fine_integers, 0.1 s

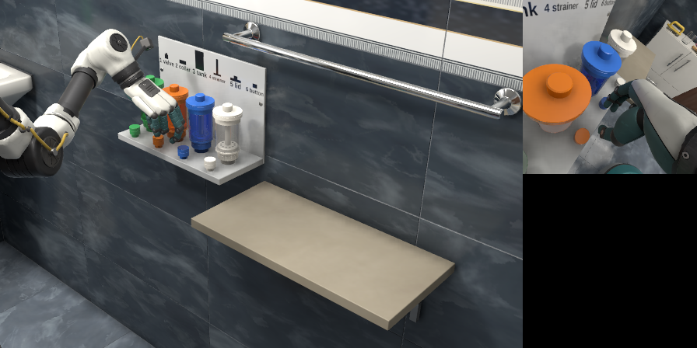R 469 -414 113, 15 -5 -99, -32 -95 0, 32, tips 15 23 124, 24 70 125, 6 71 125, -10 40 66, -21 39 60. Base. Camera -896 -901 760, 87 17 -46, 20 -98 2
46900,-41385,11272,30678,-4970,2480,3244,1508,2304,12414,2384,7030,12514,646,7065,12515,-993,4010,6582,-2149,3874,5968,0,0,0

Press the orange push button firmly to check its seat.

49428,-40217,11553,30658,-6074,1238,3235,1500,2301,12409,2380,7013,12511,642,7107,12507,-1003,4008,6542,-2100,3923,5940,5,0,1
